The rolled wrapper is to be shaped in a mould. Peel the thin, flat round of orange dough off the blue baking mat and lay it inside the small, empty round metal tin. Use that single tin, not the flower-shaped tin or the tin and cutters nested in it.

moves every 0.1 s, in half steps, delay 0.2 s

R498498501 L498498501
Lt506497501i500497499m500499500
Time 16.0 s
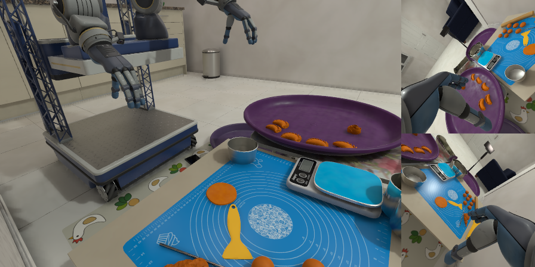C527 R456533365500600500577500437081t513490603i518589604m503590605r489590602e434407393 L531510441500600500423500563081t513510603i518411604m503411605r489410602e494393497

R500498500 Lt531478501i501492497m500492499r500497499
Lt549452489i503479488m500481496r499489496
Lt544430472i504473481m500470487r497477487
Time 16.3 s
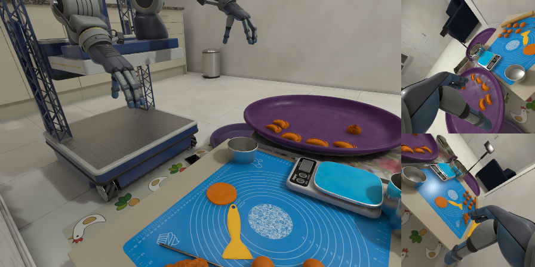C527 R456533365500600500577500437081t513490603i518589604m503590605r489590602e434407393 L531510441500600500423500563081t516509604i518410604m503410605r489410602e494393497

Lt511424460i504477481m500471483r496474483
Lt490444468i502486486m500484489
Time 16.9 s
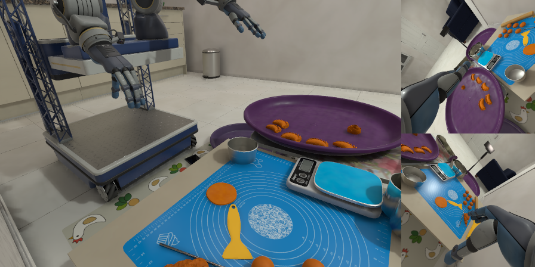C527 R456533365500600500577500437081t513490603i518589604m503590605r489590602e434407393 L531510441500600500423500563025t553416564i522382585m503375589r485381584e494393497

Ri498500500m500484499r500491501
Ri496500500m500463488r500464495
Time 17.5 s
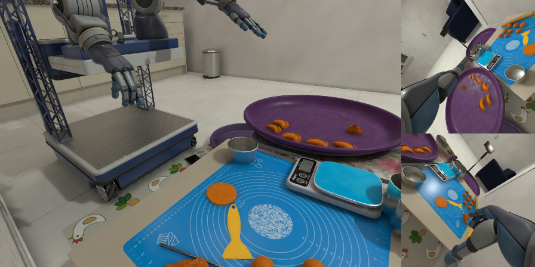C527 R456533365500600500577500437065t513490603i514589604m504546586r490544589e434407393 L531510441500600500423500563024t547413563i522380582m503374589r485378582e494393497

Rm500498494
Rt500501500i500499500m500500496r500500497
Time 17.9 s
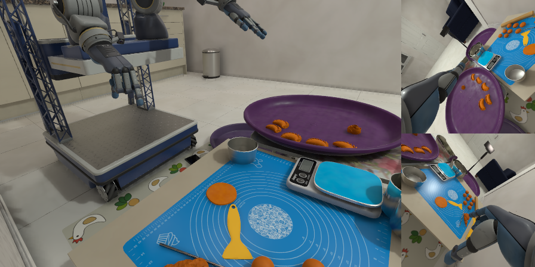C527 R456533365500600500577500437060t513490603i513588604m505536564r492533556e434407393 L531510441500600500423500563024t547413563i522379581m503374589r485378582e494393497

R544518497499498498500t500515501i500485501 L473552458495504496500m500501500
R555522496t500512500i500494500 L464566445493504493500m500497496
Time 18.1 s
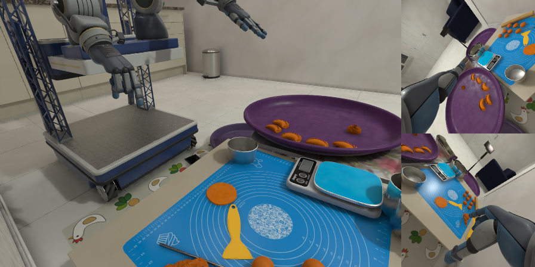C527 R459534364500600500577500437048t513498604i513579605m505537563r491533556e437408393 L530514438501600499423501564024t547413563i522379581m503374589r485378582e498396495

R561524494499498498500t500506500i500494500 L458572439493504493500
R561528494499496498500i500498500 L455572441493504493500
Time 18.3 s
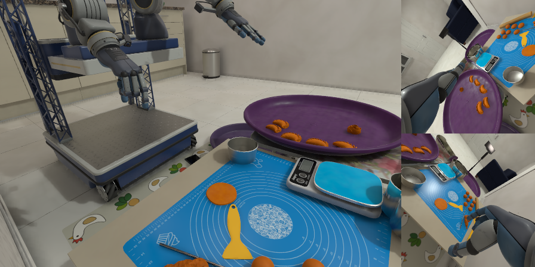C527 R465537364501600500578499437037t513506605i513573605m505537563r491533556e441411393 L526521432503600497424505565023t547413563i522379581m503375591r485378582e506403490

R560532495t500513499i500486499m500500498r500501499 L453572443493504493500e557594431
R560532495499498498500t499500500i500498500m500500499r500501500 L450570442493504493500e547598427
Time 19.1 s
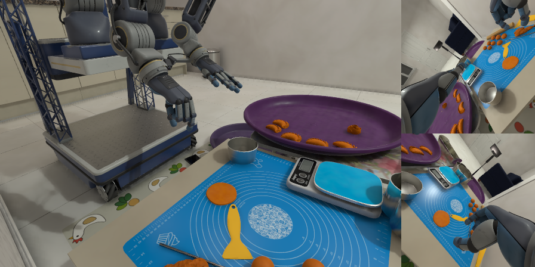C527 R491553360502600499580498440028t512511604i513568605m505537562r491534556e458428391 L504553406513598486430519569023t547413563i522379581m503376592r485378582e520445457

R539552490497498499500 L445570448493504493500e470594436
R536554489497498499500 L446572450493506493500m500501500e460592438
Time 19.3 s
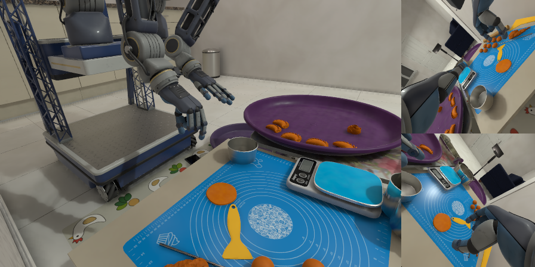C527 R495557360503600499581497441030t512510604i513569605m505537563r491534556e461434390 L499559402515598484431522569024t547413563i522379581m503374589r485378582e518456449

R532556490499498498500e515532497 L447574451493506493500m500498497e455592446
R529558490499498498500e516566491 L451578454493504493500e449592455
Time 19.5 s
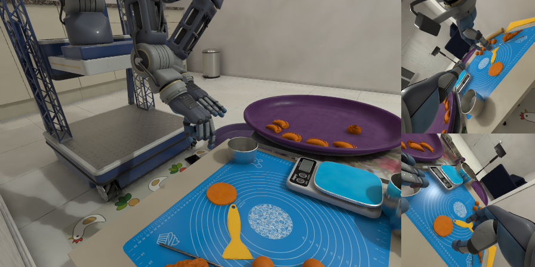C527 R499563358503600498581497442030t512510604i513569606m505537563r491534556e464441389 L494567396517597481433525570024t547413563i522379581m503374589r485378582e513466442

R522554490499498498500e514560493 L459582455493504493500e452592463
R514538493499498498500 L468586457493504493500e449592472
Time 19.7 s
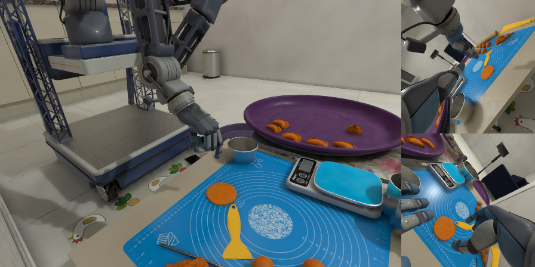C527 R503572357503600498582496443030t512510604i513569606m505537563r491534556e466448388 L487578389520595478435530570023t547413563i522379581m503375590r485378582e508476436

R507520495 L481576465495504493500e457578484
R502508499 L492558478497504495500e471556493
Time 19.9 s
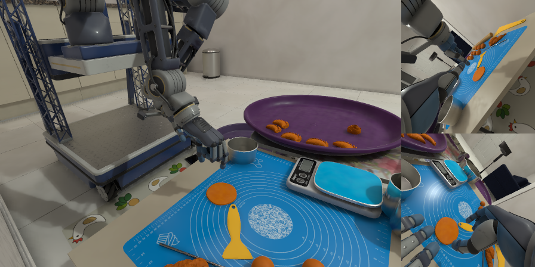C527 R505576356503600498582496443030t512510604i513569606m505537563r491534556e467453388 L484585385521595476437532570024t547413563i522379581m503374590r485378582e502486433

L500534490
hold
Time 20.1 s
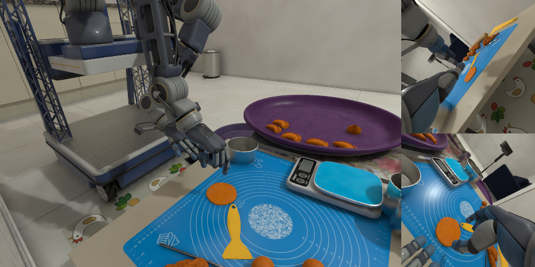C527 R505577356503600498582496444030t512510604i513569606m505537563r491534556e467454388 L482593382523594474439535571024t547413563i522379581m503374590r485378582e499493432

hold
hold
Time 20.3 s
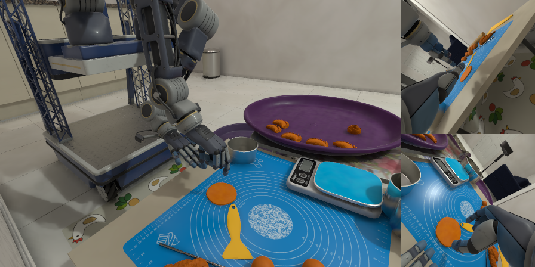C527 R505578356504600497582496444030t512510604i513569606m505537563r491534556e467454388 L483596381523593473439536571024t547413563i522379581m503374590r485378582e498494432

hold
L500498500
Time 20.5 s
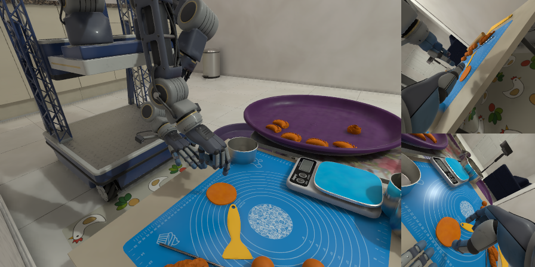C527 R505578356504600497582496444030t512510604i513569606m505537563r491534556e467454388 L483596381523593473439536571024t547413563i522379581m503374590r485378582e498494432

hold
R499496503 L500498500
L500496500
R500496500
hold
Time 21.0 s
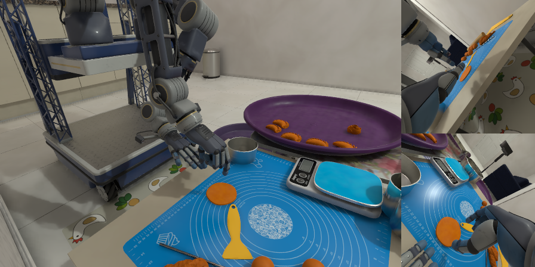C527 R505577356504600497582496444030t512510604i513569606m505537563r491534556e467454388 L483596381523593473439536571024t547413563i522379581m503374590r485378582e498494432

hold
R500522500 L503512501
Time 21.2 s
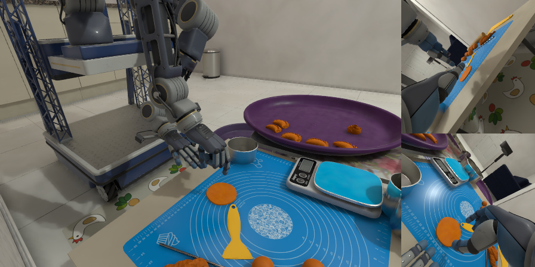C527 R505577356504600497582496444030t512510604i513569606m505537563r491534556e467454388 L483596381523593473439536571024t547413563i522379581m503374590r485378582e498494432

R503548501 L504524499
R501558502 L502528499
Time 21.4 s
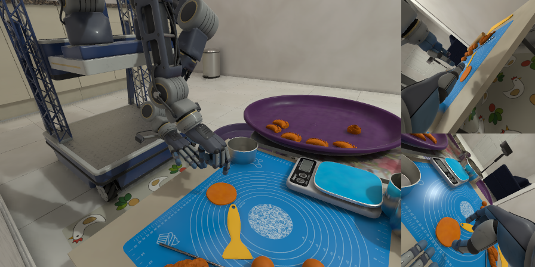C527 R506579356504600497582496444030t512510604i513569606m505537563r491534556e467456387 L483597381523593473439536571024t547413563i522379581m503374590r485378582e498495432

R502552499 L502524499
R500542500 L501520502498500501500
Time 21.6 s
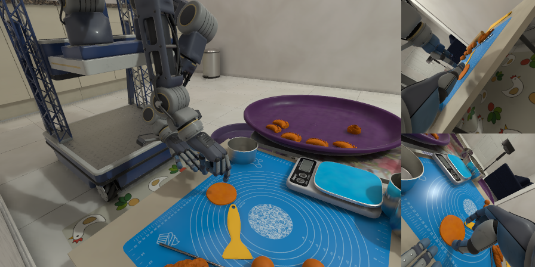C527 R506587356503600498582496444030t512510604i513569606m505537563r491534556e468462387 L483601381523593473439536571024t547413563i522379581m503374590r485378582e497497433

R498530501 L500514500
R500520500 L500510500
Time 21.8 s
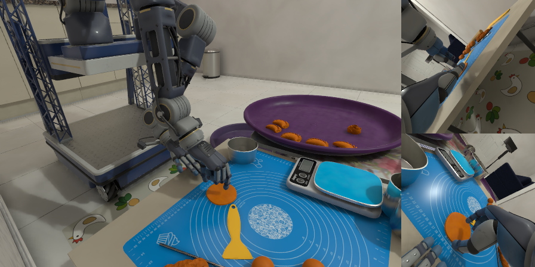C527 R506592356503600498582496444030t512510604i513569606m505537563r491534556e468467387 L483603381523593473439536571024t547413563i522379581m503374590r485378582e496499433

R500512500 L498506501
hold
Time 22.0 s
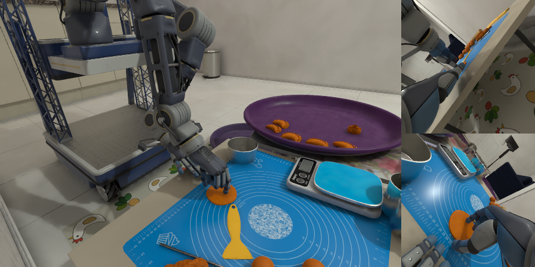C527 R506594355504600497582495444031t512510604i513569606m505537563r491534556e468470387 L483604381523593473439536571024t547413563i522379581m503374590r485378582e496500433

hold
hold
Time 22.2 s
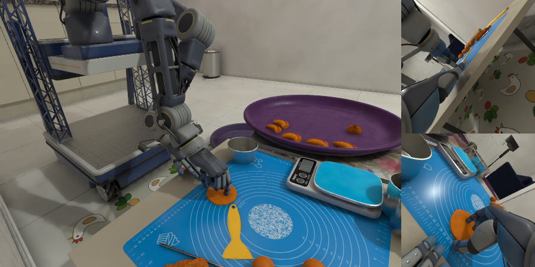C527 R506594355504600497582496444031t512510604i513569606m505537563r491534556e468470387 L483604381523593473439536571024t547413563i522379581m503374590r485378582e496501433

Rt502515501i505488500
Rt502522501i506491502
Rt503523500i505491501
Rt503519499i502490500
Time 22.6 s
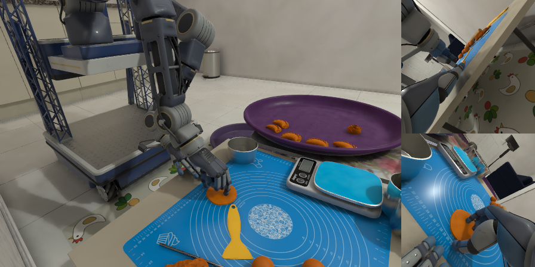C527 R506593355503600498582496443026t512512605i515564606m505537563r491534556e468470387 L483604381523593473439536571024t547413563i522379581m503374590r485378582e496501433

Rt502512498i500487498
Ri499487498
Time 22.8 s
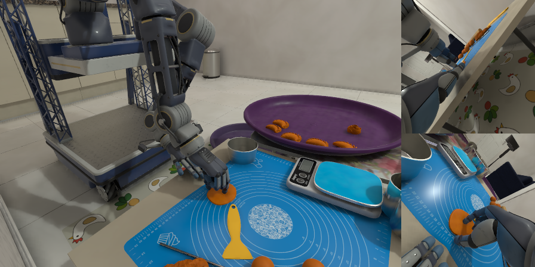C527 R506593355503600498582496443012t513525606i518561607m505537563r491534556e468470387 L483604381523593473439536571024t547413563i522379581m503374590r485378582e496501433

Ri499488497
hold
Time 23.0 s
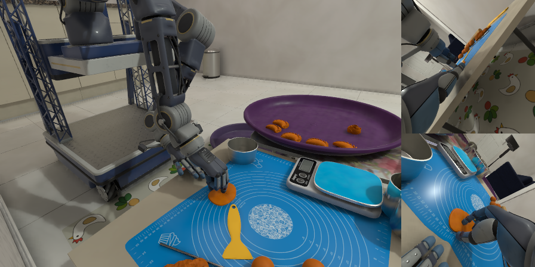C527 R506593355503600498582496443003t514529606i518552606m505537563r491534556e468470387 L483604381523593473439536571024t547413563i522379581m503374590r485378582e496501433

hold
hold
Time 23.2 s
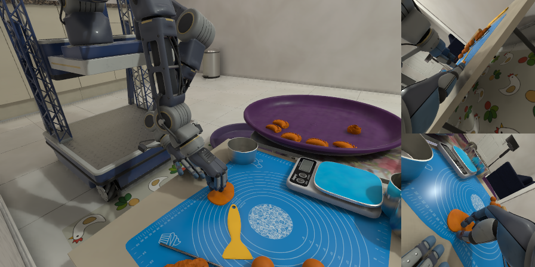C527 R506594355503600498582496444000t514530605i518548605m505537563r491534556e468470387 L483604381523593473439536571024t547413563i522379581m503374590r485378582e496501433

R498494501
R500484500
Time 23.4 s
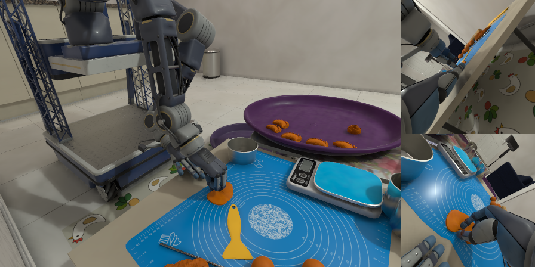C527 R506594355503600498582496444000t514530605i518546605m505537563r491534556e468470387 L483604381523593473439536571024t547413563i522379581m503374590r485378582e496501433

R502472499
R502464499
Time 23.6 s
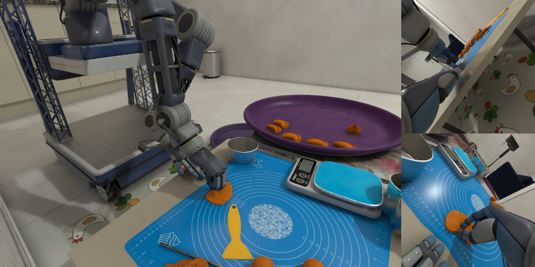C527 R506592355504600497582496443000t514532605i518546604m505537563r491534556e468469387 L483604381523593473439536571024t547413563i522379581m503374590r485378582e496501433

R503462498
R503466498 L500498500
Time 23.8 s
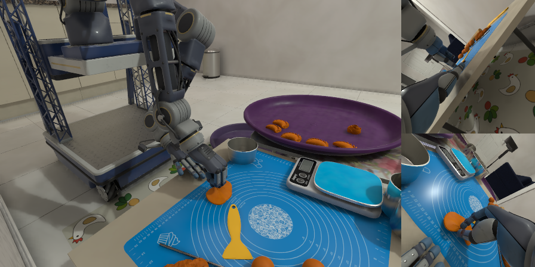C527 R506588355504600497582496444000t514532605i518546604m505537563r491534556e468465387 L483604381523593473439536571024t547413563i522379581m503374590r485378582e496501433

R502478499
hold
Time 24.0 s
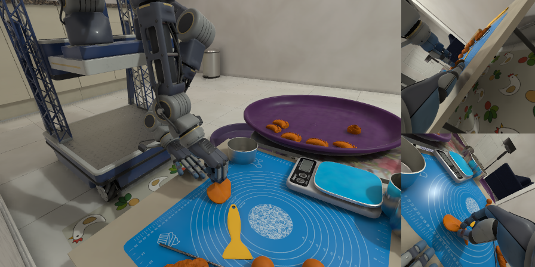C527 R507584355504600497582495443000t514532605i518546604m505537563r491534556e468462387 L483604381523593473439536571024t547413563i522379581m503374590r485378582e496501433

hold
hold
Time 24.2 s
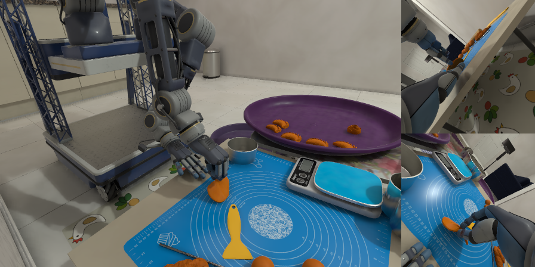C527 R507584355504600497582496443000t515532605i518546604m505537563r491534556e468461387 L483604381523593473439536571024t547413563i522379581m503374590r485378582e496501433

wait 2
L523498474
L546498447
L553496439
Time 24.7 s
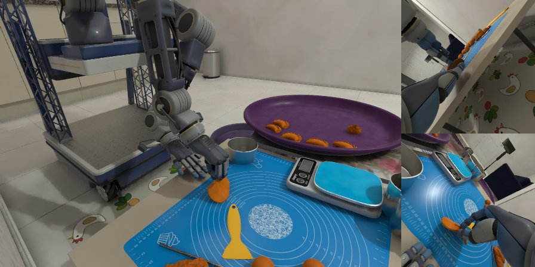C527 R507584355504600497582496444000t515532605i518546604m505537563r491534556e468461387 L485604378523593473439536571024t547413563i522379581m503374590r485378582e496500433

L549496444
L540496456e497506499
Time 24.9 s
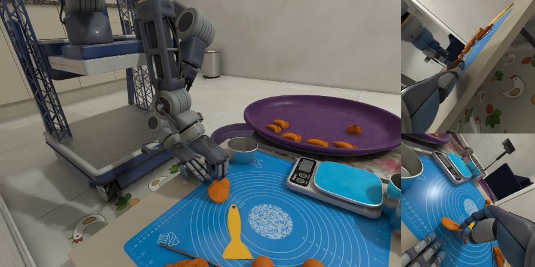C527 R507584355504600497582496444000t515532605i518546604m505537563r491534556e468461387 L490604373523593473439536571024t547413563i522379581m503374590r485378582e495499432

R501494502 L527494469e501504502
R499474503 L516472484e513482501
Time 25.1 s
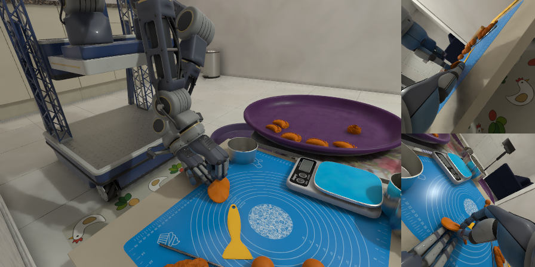C527 R507584355504600497582496444000t515532605i518546604m505537563r491534556e468461387 L495604367523593473439536571024t547413563i522379581m503374590r485378582e495500432

R502450506 L507446500
R507432514 L509430516
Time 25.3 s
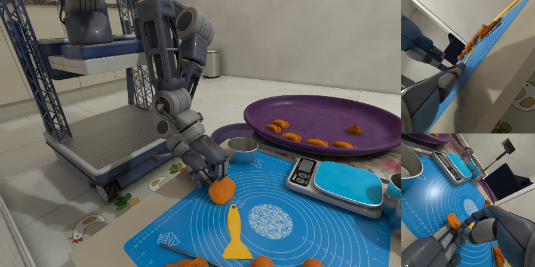C527 R507583355504600497582496444000t515532605i518546605m505537563r491534556e468459387 L497603364523593473439536571024t547413563i522379581m503374590r485378582e496498432

R513428530 L513426530i501500499
R522438550 L521438548
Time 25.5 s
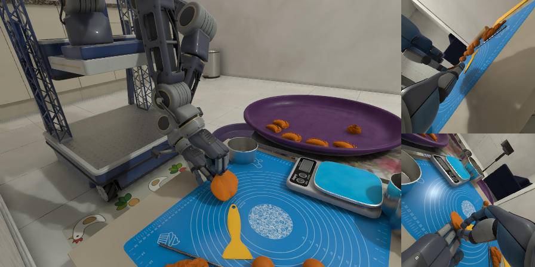C527 R507577356504600497582495443000t515532605i518546604m505537563r491534556e468452389 L498596365523593472439536571024t547413563i522379581m503374590r485378582e500491433

R530456564 L530456564i501500498
R534474574 L537474574i500500499e546472539
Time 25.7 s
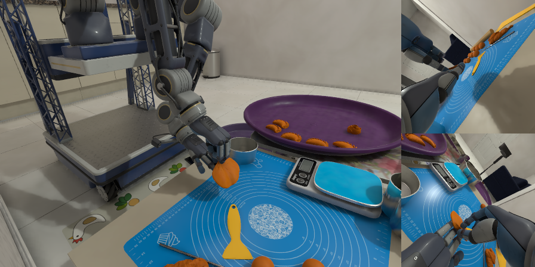C527 R509569360504600497582495443000t515532605i518546604m505537563r491534556e469445393 L500589369523593472439536571023t547413563i522380582m503374590r485378582e505484435

R535486578 L537488579i500500499e544484543
R536496580 L536496580e543488545
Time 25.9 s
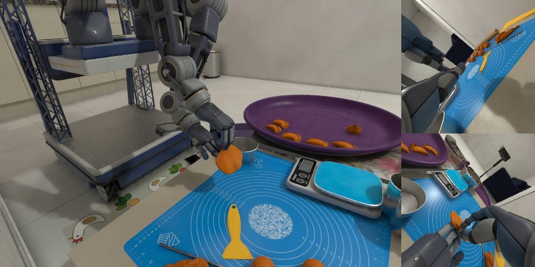C527 R514565369504600497582495443000t515532605i518546604m505537563r491534556e473442400 L505584379523593472439536571023t547413563i523381584m503374590r485378582e510480439

R537502579 L537502579i500500499
R537502579 L537504579
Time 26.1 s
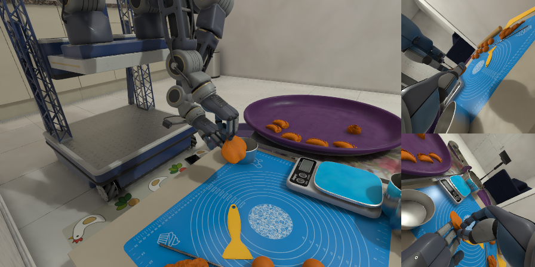C527 R517565376504600497582496443000t515532605i518546604m505537563r491534556e478441407 L508584385523593472439536571022t547413563i522382585m503374590r485378582e515478444

R536504577 L535504575i500497496
R528506561 L528506561i500496495
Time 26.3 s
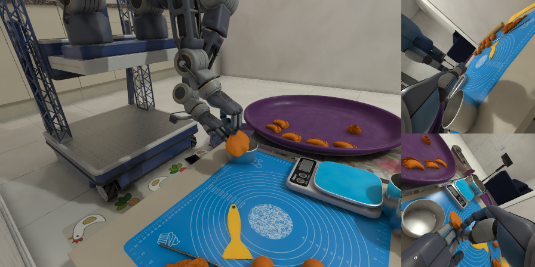C527 R522565387504600497582496443000t515532605i518545604m505537563r491534556e482441414 L513585396523593472439536571021t547413563i522384586m503374590r485378582e519478448

R518502541 L518504541
R509500520 L509502520
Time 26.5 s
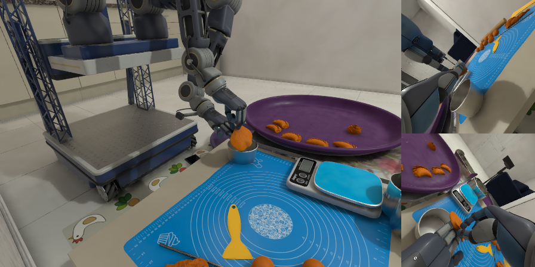C527 R525566393504600498582496444000t515532605i518545604m505537563r491534556e484442421 L516585402523593472439536571022t547413563i522383586m503374590r485378582e521477452

R503498508
hold
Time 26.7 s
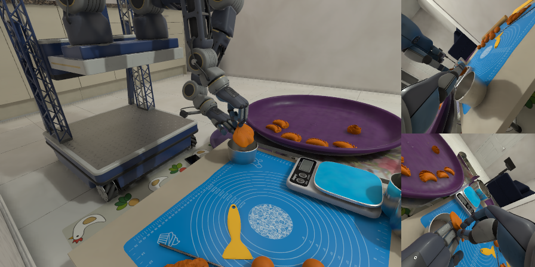C527 R526566396504600497582496443000t515532605i518545604m505537563r491534556e485442423 L518586406523593472439536571022t547413563i522382585m503374590r485378582e522477454

hold
R500512500 L500512500
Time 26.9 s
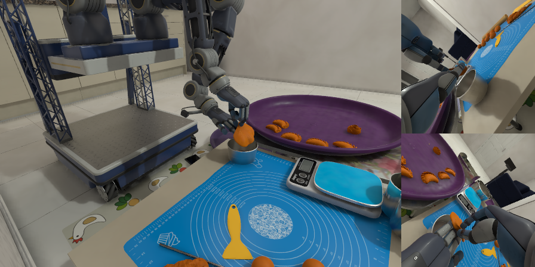C527 R527566397504600497582496444000t515532605i518545604m505537563r491534556e485442423 L518586406523593472439536571022t547413563i522382585m503374590r485378582e522478454

R500524500 L495522503
R507524495 L469518522
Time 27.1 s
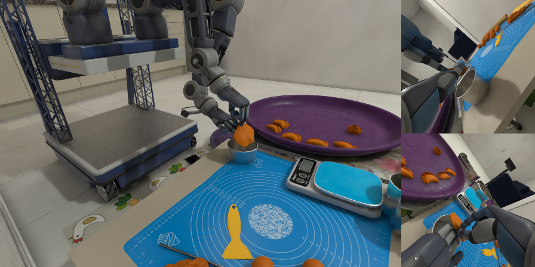C527 R527567397504600497582496444000t515532605i518545604m505537563r491534556e486443423 L518587406523593472439536571022t547413563i522382585m503374590r485378582e522479454

R516518489i500498500 L441508541e497530502
R523524484 L427498556e496534505
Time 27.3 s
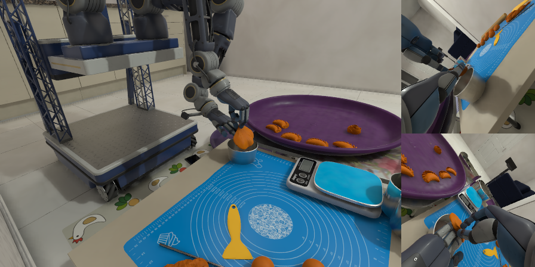C527 R527570396504600497582496443000t515532605i518545604m505537563r491534556e486446423 L515589408523593472439536571022t547413563i522382585m503374590r485378582e522481454

R528534481 L423492561
R525536483 L434488560
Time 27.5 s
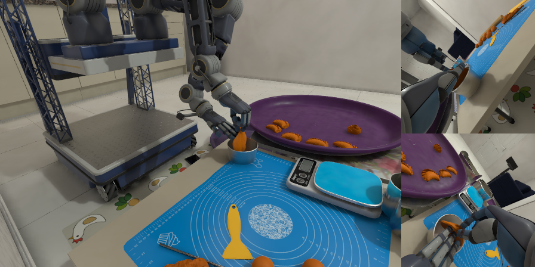C527 R530573395503600497582496443000t515532605i518545605m505537563r491534556e487450422 L507589414523593472439536571022t547413563i522382585m503374590r485378582e521485454

R516534489501500502500 L448486555
R498528501 L465488544
